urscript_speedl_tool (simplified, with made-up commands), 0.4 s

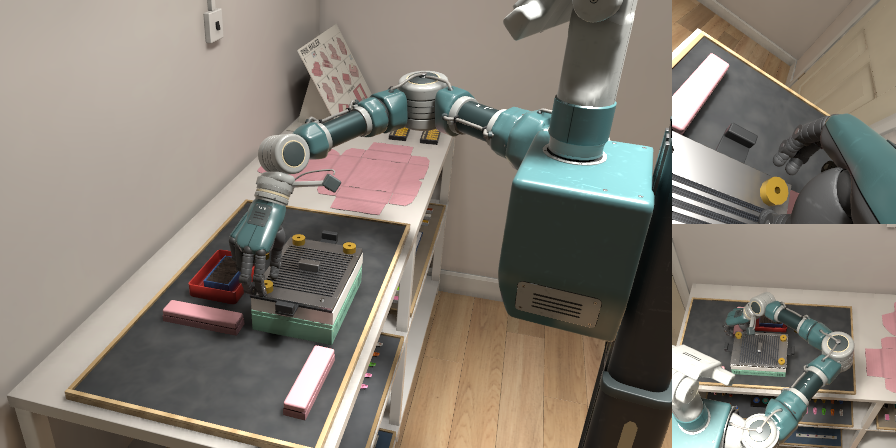R -111 626 944, 1 100 1, -41 1 -91, 41, tips 15 19 124, 24 75 125, 7 75 125, -10 41 65, -22 39 58. Base. Camera 743, 1 48 88, 100 -2 0

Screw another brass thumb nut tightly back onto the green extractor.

speedl(in_tool([0.000, -0.004, 0.005, 0.01, 0.00, -2.08]), a=5)
rq_move(171)
set_thumb([0.000, 0.014, 0.000])
set_index([0.000, -0.012, 0.000])
set_middle([0.000, -0.012, 0.000])
set_ring([0.000, -0.003, 0.001])
set_little([0.002, 0.000, 0.002])
set_base([0.000, 0.000, 0.000])
